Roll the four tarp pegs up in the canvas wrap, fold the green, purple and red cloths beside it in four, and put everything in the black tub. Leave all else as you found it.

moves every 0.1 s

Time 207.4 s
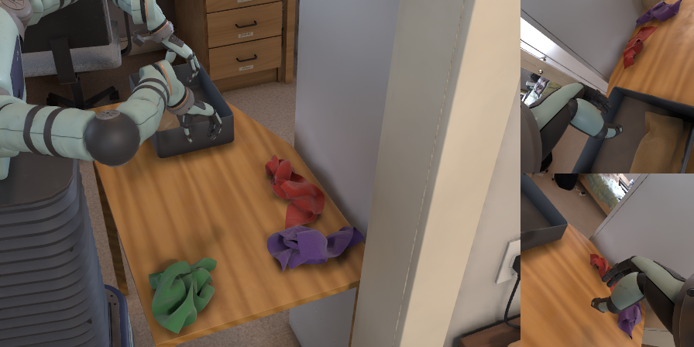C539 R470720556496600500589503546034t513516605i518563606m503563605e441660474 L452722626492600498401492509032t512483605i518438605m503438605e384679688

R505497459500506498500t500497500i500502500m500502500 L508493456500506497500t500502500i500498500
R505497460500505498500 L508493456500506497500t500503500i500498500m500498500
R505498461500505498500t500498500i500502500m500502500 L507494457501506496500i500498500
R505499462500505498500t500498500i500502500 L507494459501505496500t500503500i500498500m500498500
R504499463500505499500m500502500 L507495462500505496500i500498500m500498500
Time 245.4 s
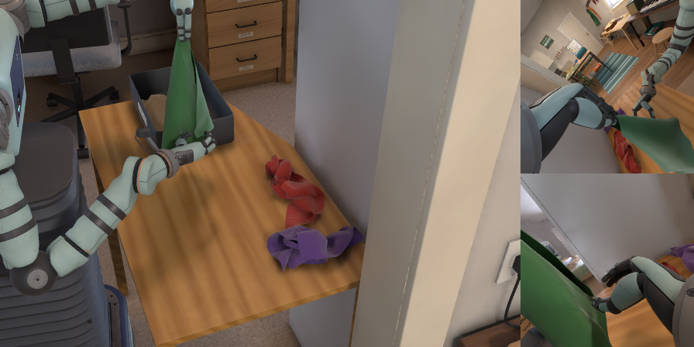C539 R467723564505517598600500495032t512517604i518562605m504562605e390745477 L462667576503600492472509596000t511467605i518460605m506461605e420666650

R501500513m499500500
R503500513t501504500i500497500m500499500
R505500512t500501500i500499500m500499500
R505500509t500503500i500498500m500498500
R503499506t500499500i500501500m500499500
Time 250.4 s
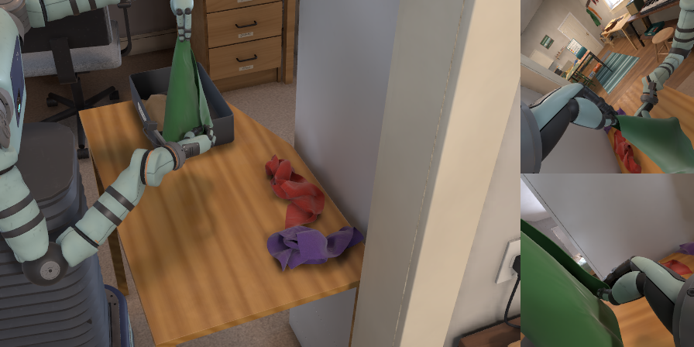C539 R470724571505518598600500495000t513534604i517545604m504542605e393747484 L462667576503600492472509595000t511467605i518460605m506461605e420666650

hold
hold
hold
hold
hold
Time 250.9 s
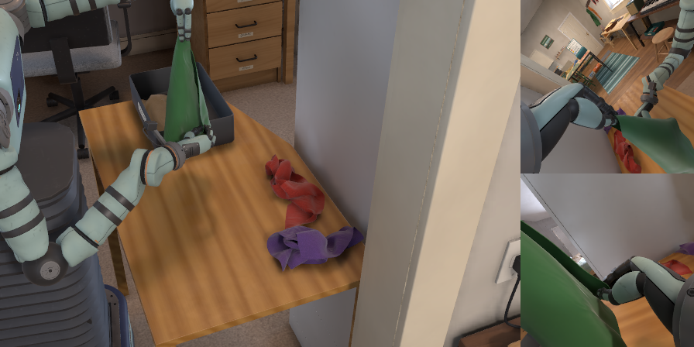C539 R470724571505518598600500495000t513534604i517545604m504543605e393747484 L462667576503600492472509595000t511467605i518460605m506461605e420666650

hold
hold
hold
hold
R500498499499499500500 L498499499504504497500
R501497499499497500500 L497499497507507494500
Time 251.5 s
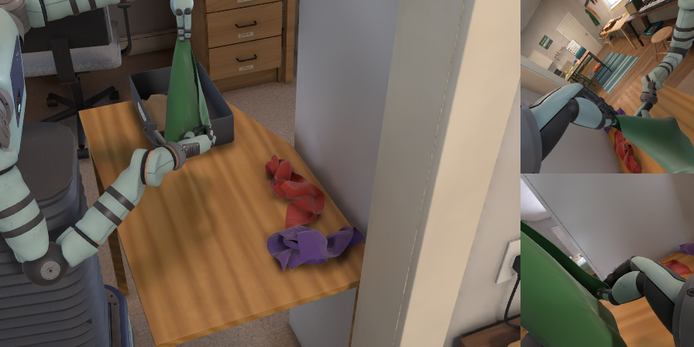C539 R470724571505518598600500495000t513534604i517545604m504543605e394746484 L462667576504600494474507596000t511467605i518460605m506461605e420665649

R501497499499496499500 L497499496509508492500
R501498498498497499500 L497499496509508492500
R501498499498497499500 L496499497509508492500
R501497500498496500500 L496499497509508492500
R501497500498496500500 L496500497509508492500
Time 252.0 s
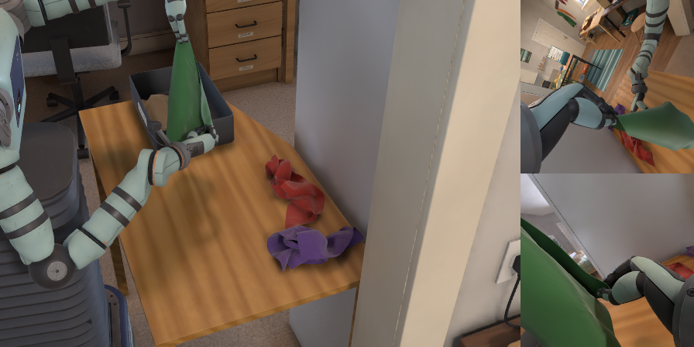C539 R471724571498521598600499502000t513534604i517545604m504542605e399742479 L462667575519598509489493599000t511467605i518460605m506461605e421662645

R501498499498496499500 L496500497509508493500e503498490
R501498499498496499500 L496499497510508493500
R501498499498497499500 L496499496509509492500
R501497500498497499500 L496500497507510493500
R501497500498496500500 L497500498506512495500
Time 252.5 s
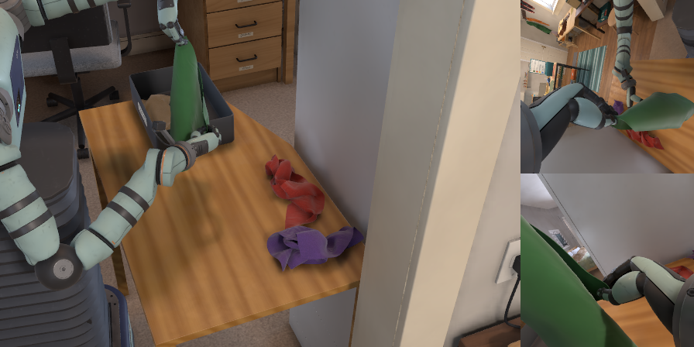C539 R472724570493524597600498508000t513534604i517545604m504542605e405738474 L461667573534592520502479598000t511467605i518460605m506461605e422660641

R501498500498496500500 L497500499506513496500
R502498500498496499500 L497500498505513496500
R501497500498496499500 L497499497505513496500
R501497499498497500500 L497499498506513496500
R501498499498497500500 L497500498506513496500
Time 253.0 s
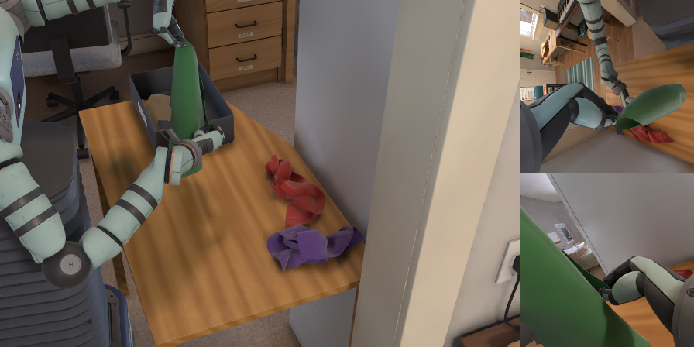C539 R473723570486528595599498515000t513534604i517545604m504542605e410732470 L461668572546587520523467592000t511467605i518460605m506461606e423660638

R500497500498496499500 L496500498505513496500
R501497500498496499500 L496499498505514496500
R501497500498497499500 L497499499506514496500
R501497500498497499500 L498500499505513496500
R501497500498496500500 L497500499505513495500
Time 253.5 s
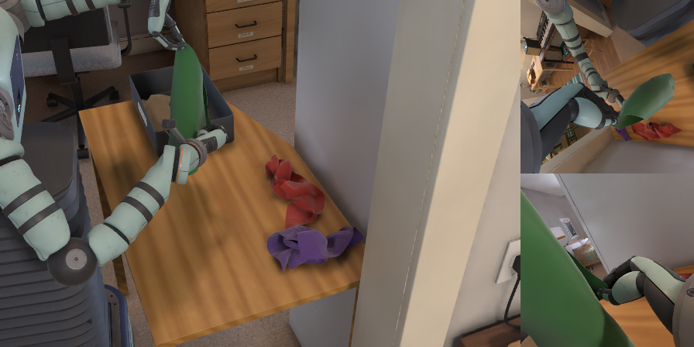C539 R474723569480532593597497522000t513534604i517545604m504542605e414727468 L460668570558580515544455578000t511467605i518460605m506461605e423660636

R501497500498496500500 L496500499506513495500
R501498500498496499500 L497500499506513496500e502505494
R501497500498496499500 L497499499504513496500
R501497500498497499500 L497499500503513496500
R501497500498497499500 L497499500503513496500
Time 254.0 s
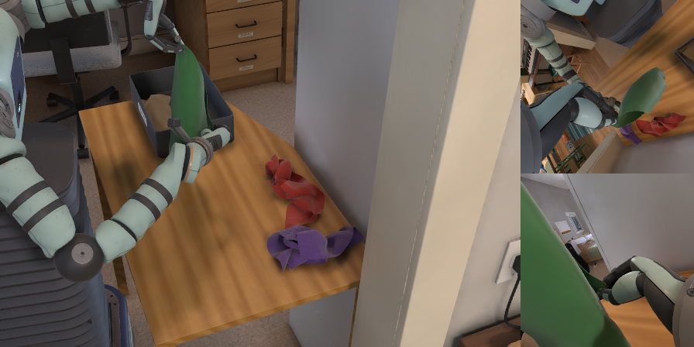C539 R475722568474535590596497529000t513534604i517545604m504542605e418723466 L460669569566575507556445562000t511467605i518460605m506461605e424662634

R500497500498496500500 L497500500504514496500
R500497500498496500500 L497500500504514496500
R501498500498497499500 L497500500503513496500
R501498500498497499500 L497500500503513496500
R501497500498496500500 L498500500503514496500
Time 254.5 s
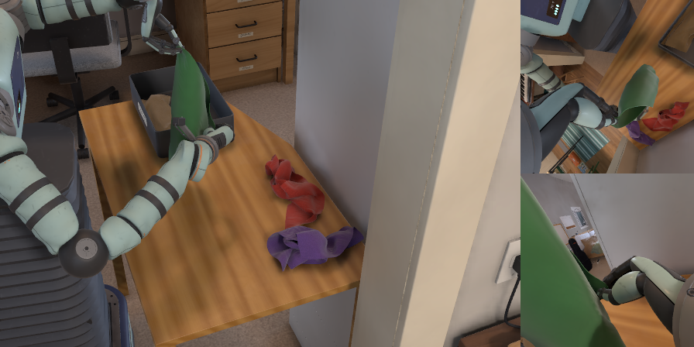C539 R476722568468538587593498536000t513534604i517545604m504542605e421721467 L459669568572569492566436541000t512466605i518460605m506461605e424664633

R501497500498496500500 L498499500503514495500
R501498500498496499500 L497499500503513495500
R500498500498496499500 L497499500504514496500
R501497500498497499500 L497500500504514496500e500502500
R501497500498497499500 L498500500503513496500
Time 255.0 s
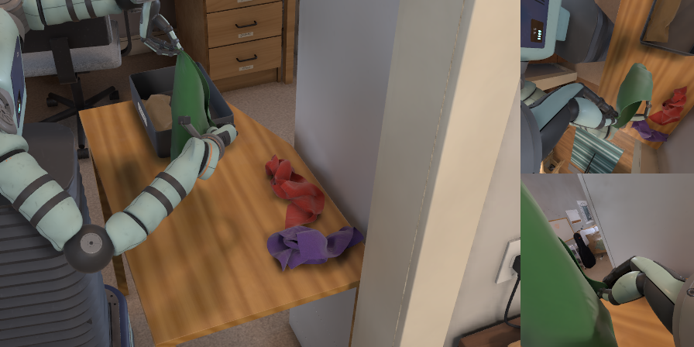C539 R477722567462541583591499542000t513534604i517545604m504542605e423718468 L459669567573565479568430520000t512466605i518460605m506461605e424666633

R501498501498496499500 L498499501503513496500
R501498501498496500500 L497499501503514496500e500502502
R501497500498497500500 L498499501503514495500e499500505
R501497500498497499500 L498499501502514495500
R500497500498496499500 L498499501502514496500e499502505
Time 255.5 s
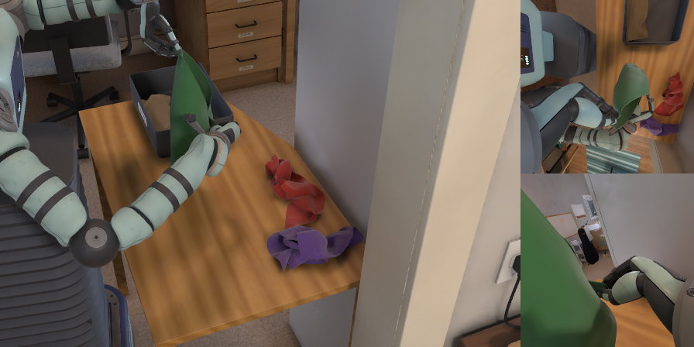C539 R478721567457545578587499548000t513534604i517545604m504542605e426716469 L458670566570560461564423497000t512466605i518460605m506461605e424667635

R500498500498496500500 L498500501503513496500
R501498500498497499500 L498499501503513496500
L498499500502514496500e500504502
L498500501502514495500
R499498500500500500500 L498499501503514495500e499501504
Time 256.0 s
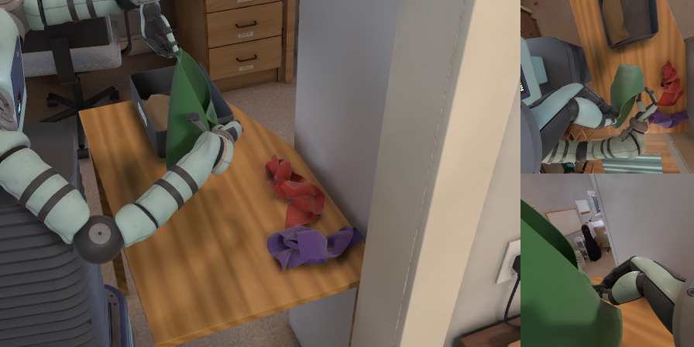C539 R479721567454547575585500552000t513534604i517545604m504542605e427715470 L458670566563557447554419478000t512466605i518461605m506461605e424668636

L498499501503514496500
L498499501503513496500
L498499501502513496500e500503502
L499499501502514495500
L499499501502513495500e500502502
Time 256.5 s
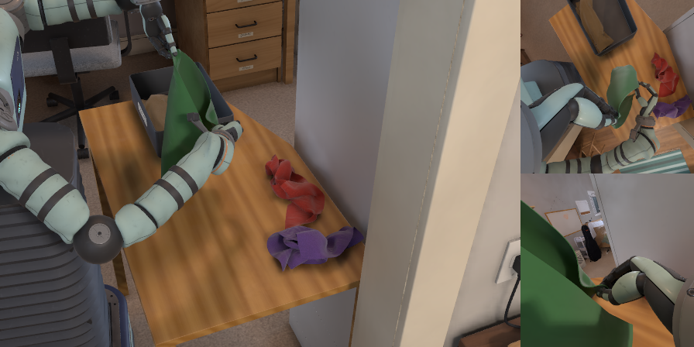C539 R479721566454547575585500552000t513534604i517545604m504542605e427715470 L457671565552555434539417461000t512466605i518461605m506461605e424669638

L499499501502508497500
R498498501 L498498501
L498498501500500500500
hold
hold
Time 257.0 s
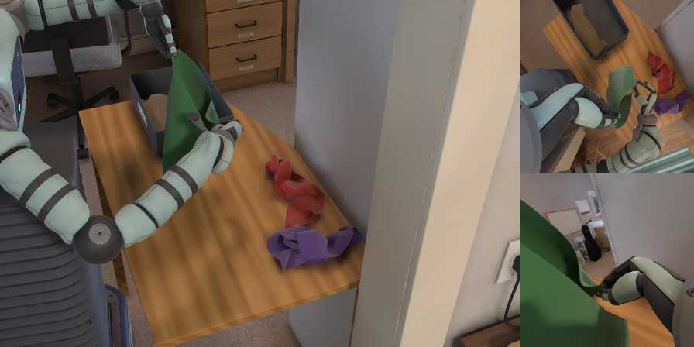C539 R479721566454547575585500552000t513534604i517545604m504542605e427715470 L457671565548555432534416457000t512466605i518461605m506461605e424668638

hold
hold
hold
hold
hold
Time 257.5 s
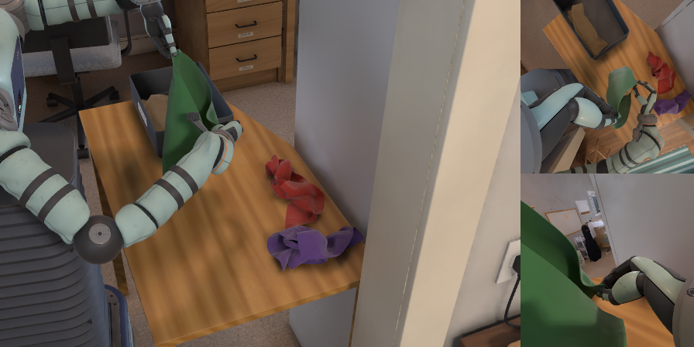C539 R479721567454547575585500552000t513534604i517545604m504542605e427715470 L457671565548555432534416457000t512466605i518461605m506461605e424668638

hold
hold
hold
hold
hold
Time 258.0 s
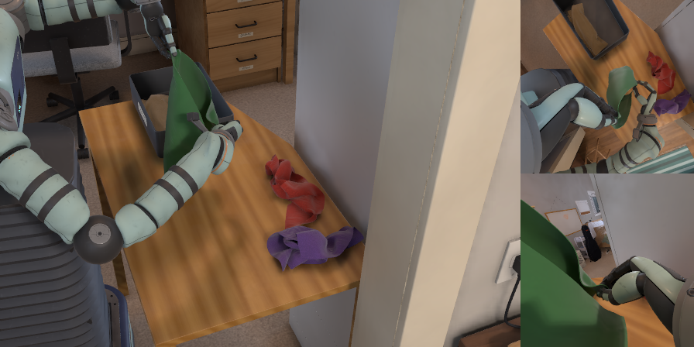C539 R479721567454547575585500552000t513534604i517545604m504542605e427715470 L457671565548555432534416457000t512466605i518461605m506461605e424668638

hold
hold
hold
hold
hold
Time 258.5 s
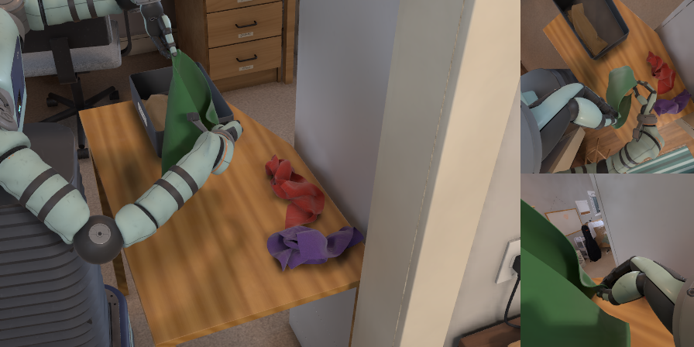C539 R479721567454547575585500552000t513534604i517545604m504542605e427715470 L457671565548555432534416457000t512466605i518461605m506461605e424668638

hold
R499498501499499500500 L498499500
R501498503497495498500 L494500500
R502497505494491496500 L490502500500501500500
R502496506492489495500 L489503500500502500500
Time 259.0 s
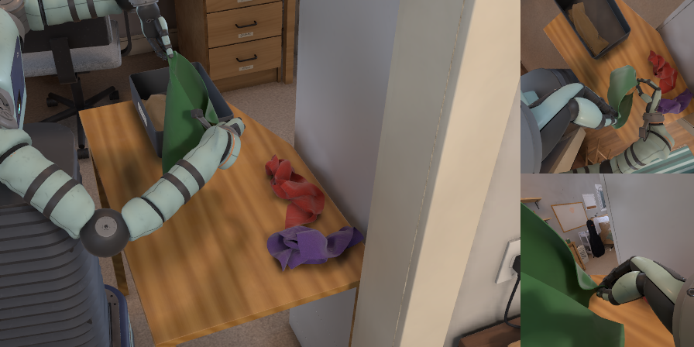C539 R480721567449553568580500560000t513534604i517545604m504542605e430713473 L455672565548555431534417457000t512466605i518461605m506461605e424669639

R502495507492489495500 L489503500500502499500
R502495507492489495500 L489504500
R502495506492488494500 L489504500500501500500
R502495506492488494500 L489504500500502500500
R501494506492489495500 L489504500
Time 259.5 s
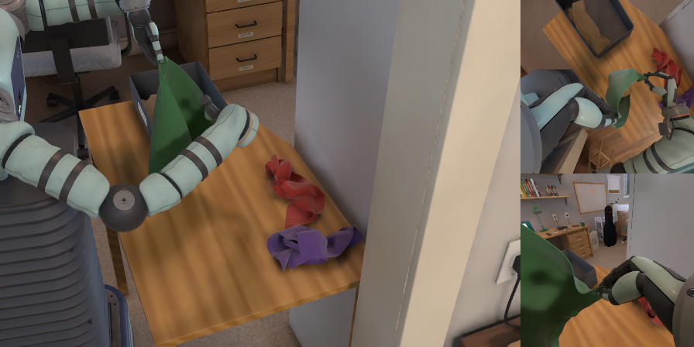C539 R481720570442567546565503576000t513534604i517545604m504542605e438705481 L449675564546555430532416456000t512466605i518461605m506461605e423671641

R501494506492489495500 L490505499501502500500
R501494506492489495500 L490506499
R500494506492489495500 L490506500500502499500
R500494506492489494500 L490506500
R500493507492489495500 L489505500500501500500
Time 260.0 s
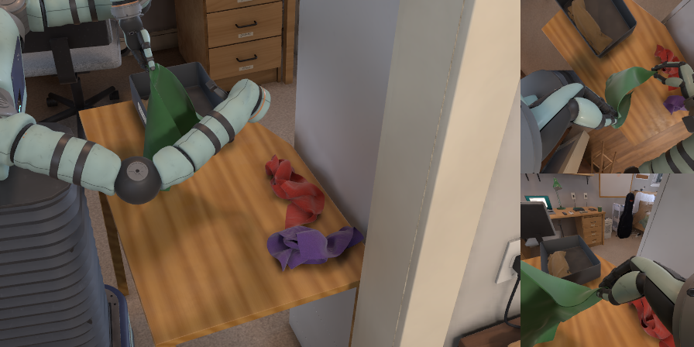C539 R482717572442578523548510587000t513534604i517545604m504542605e444697491 L444679564545555429530416454000t512466605i518461605m506461605e423673642

R500493507492489495500 L490506500500501500500
R499494507493489495500 L490506499500502500500e500510499
R499494506493489494500 L490506499501502499500e500510499
R498493505494488493500 L491507499
R498493505495487492500 L490507499500501500500
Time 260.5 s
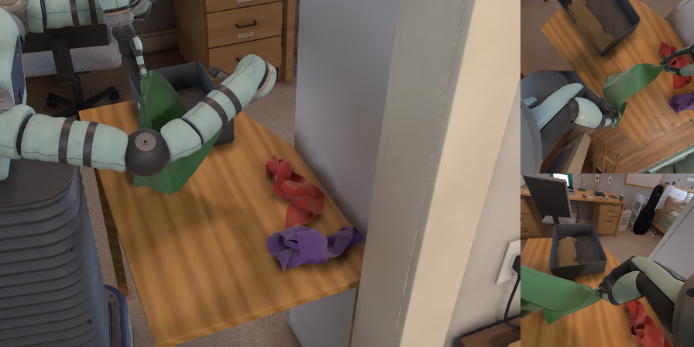C539 R483715575448585500529518594000t513534604i517545604m504542605e448689502 L440683563544555429528416453000t512466605i518461605m506461605e423677642

R498493506496488492500 L490507500500502500500
R497492506496488492500 L491508500
R497492506496487491500 L491509500
R498491505496487491500 L491509499500501500500
R497491505496488492500 L490509499
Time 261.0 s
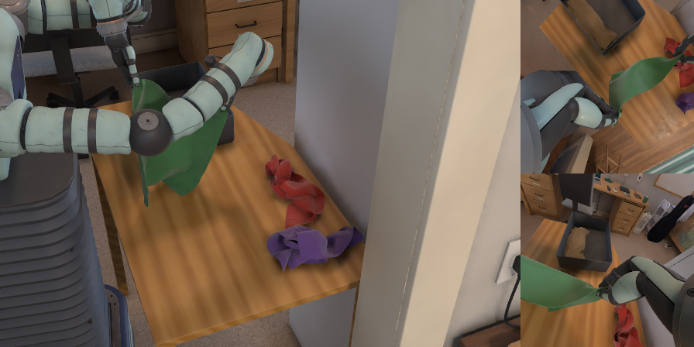C539 R483712577464592483509522597000t513534604i517545604m504542605e449683510 L435688563542555428527416453000t512466605i518461605m506461605e422681642

R497490505497488492500 L491509499501502499500
R497490506497487492500 L491510499
R497490505496487492500 L491510499500501500500
R497490505496488492500 L491511500500501500500
R497489505496488492500 L492511500
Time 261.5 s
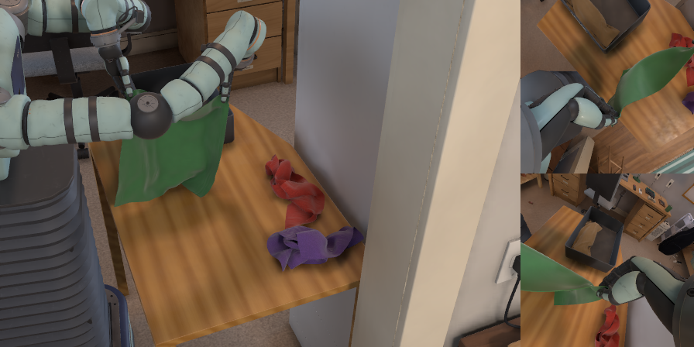C539 R482707580483594470490528595000t513534604i517545604m504542605e449677516 L431695563541555427525416451000t512466605i518461605m506461605e421685643

R496489505496488492500 L492511499500501500500
R496489505496487491500 L491512499500502500500e497517499
R496489504497487491500 L491512500e496517499
R496489504497489493500 L493511500501501499500
R497493502498493496500 L495506499
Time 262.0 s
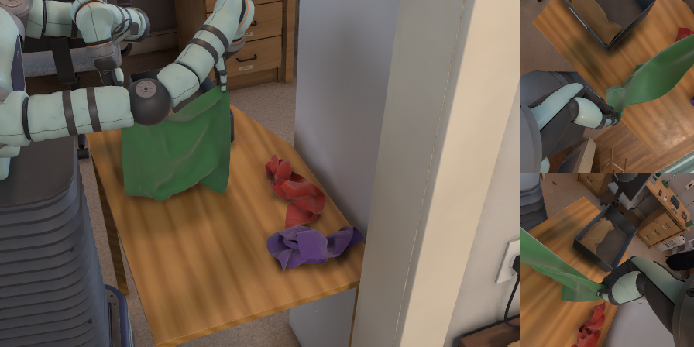C539 R482702582505593463474537589000t513534604i517545604m504542605e448673521 L427702562540555427524416450000t512466605i518461605m506461605e420692643

R498497501
hold
hold
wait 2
R498498499
R498498498
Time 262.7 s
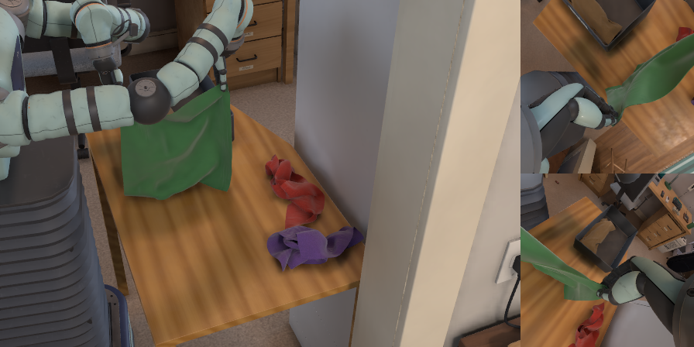C539 R482702582505593463473537589000t513534604i517545604m504542605e448672521 L427702562540555427524417450000t512466605i518461605m506461605e420693642

hold
hold
hold
R495496508501500500500 L493496508
R491493517502500500500 L487493516
R490492518503500501500 L486492517501500500500
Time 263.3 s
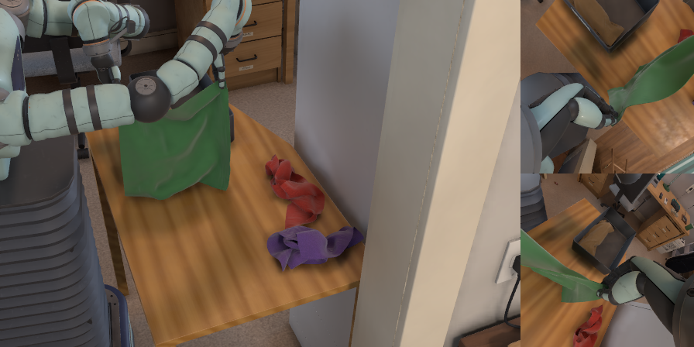C539 R481701584505593464473536589000t513534604i517545604m504542605e447672524 L426701564540555427524417450000t512466605i518461605m506461605e419691646

R492493515503500501500 L488493514
R494494510503500501500 L490494509501500501500
R495495507503500501500 L492495506
R496496504504500501500 L494496503501500500500
R497496502504500500500 L494497502501500500500
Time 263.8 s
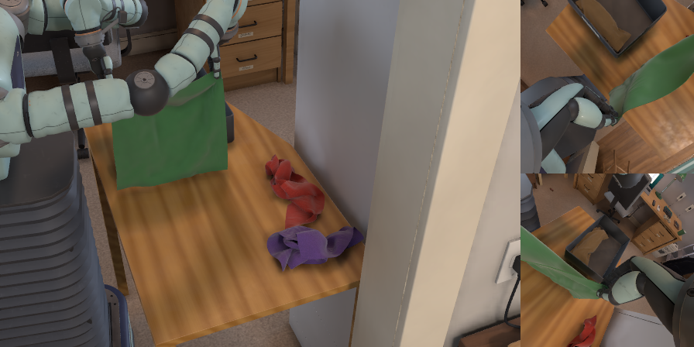C539 R478699592503595470473530591000t513534604i517545604m504542605e447671526 L420698571540556428524417449000t512466605i518461605m506461605e418686651

R498497501503500500500 L496498501502500500500
R498498500503500501500
R499499496503500501500 L499499496
R501500492 L501501492e502507492
R504502486502500501500 L503502487e504509487
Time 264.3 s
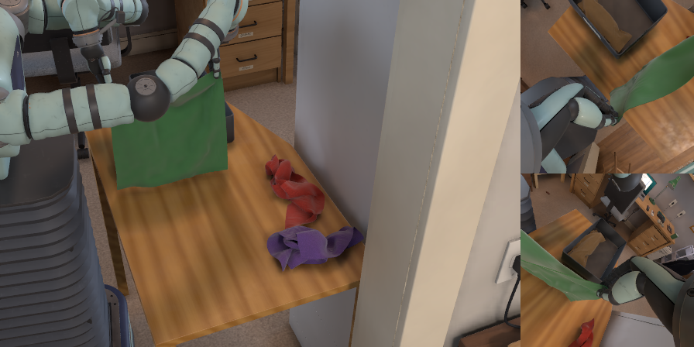C539 R477698591502597474472525593000t513534604i517545604m504542605e447673524 L419698570540557429524418448000t512466605i518461605m506461605e419685649

R505503481 L505503482
R506505477501500500500 L507505478
R507505475502500500500 L507506476500500500500
R508506475 L507506475
R508507475501500501500 L507506476
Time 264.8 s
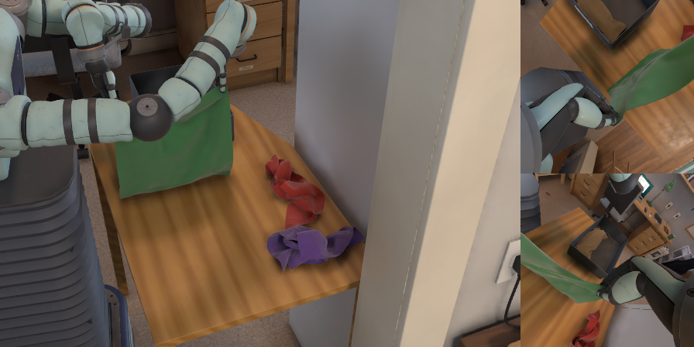C539 R482702579501598478472522594000t513534604i517545604m504542605e449677513 L424702558540558429525419448000t512466605i518461605m506461605e422688638

R507508476502500501500 L507507477e501515477
R507509476503500501500 L507509477
R508510475503500501500 L507510476
R508511474503500500500 L508512475e500506482
R508512475502500500500 L508513475e501499485
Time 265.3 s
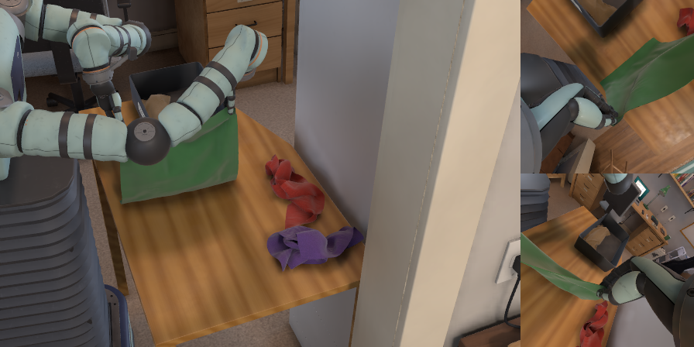C539 R487708565500599483472516595000t513534604i517545604m504542605e449684502 L429708545540558429525419448000t512466605i518461605m506461605e423693626

R507514475502500501500 L508513476e500503484
R507515476502500501500 L507514477
R507515477502500501500 L507516477
R507516478502500501500 L507517478
R507518479502500500500 L506517479
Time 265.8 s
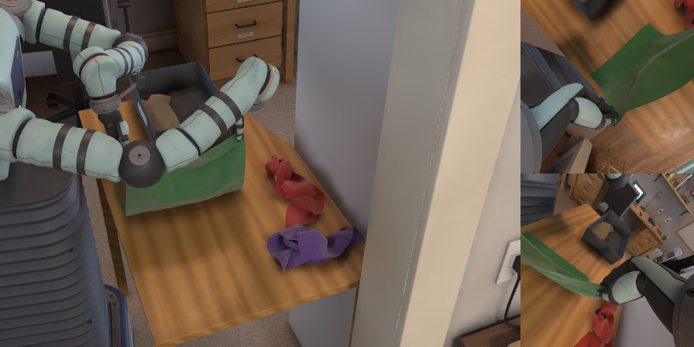C539 R492717552498599488471511595000t513534604i517545604m504542605e447690493 L434717531540558429525419447000t512466605i518461605m506461605e421698615

R506518480502500500500 L505518481
R505517482502500500500 L505518483e493511487
R504516485 L504517485e497504491
R503516487 L504515487e499499493
R503516488 L504515489e500497494
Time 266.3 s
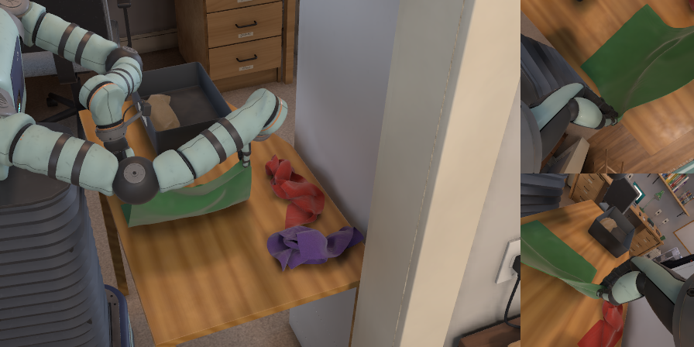C539 R495728542498600490471509595000t513534604i517545604m504542605e444696489 L437728521540558429525419448000t512466605i518461605m506461605e419702608

R503515488 L503515489e500495494
R503516489 L502515490e501495494
R502515491 L502515491e501494495
R501514493 L502515493e501494496
R501513494 L501513495e501494496
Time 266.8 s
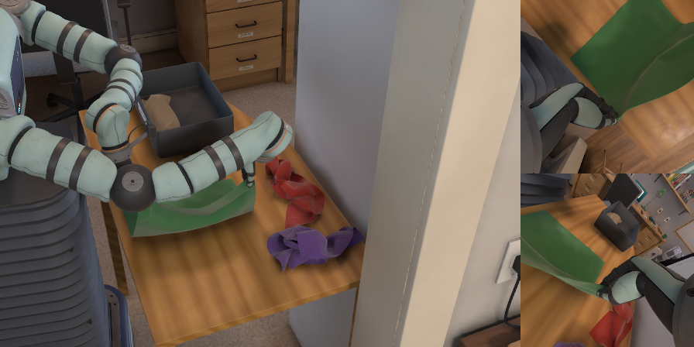C539 R497737536498600490471509595000t513534604i517545604m504542605e443699488 L439737515540558429525418448000t512466605i518461605m506461605e419698604

R500507497 L500507498e501497498
hold
hold
R498498501
hold
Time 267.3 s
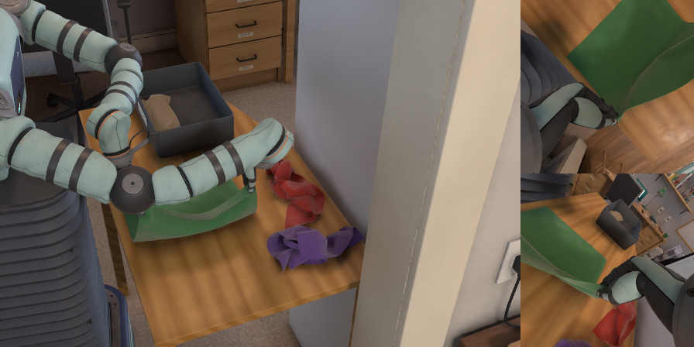C539 R498739535498599490471509595000t513534604i517545604m504542605e443700488 L440739515540558429525418448000t512466605i518461605m506461605e420698604

hold
R499498501
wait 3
R496496507497500499500 L494497505e503494505
R494495514494500499500 L490496511e507487511
R494496517493500498500 L489496514e506490514
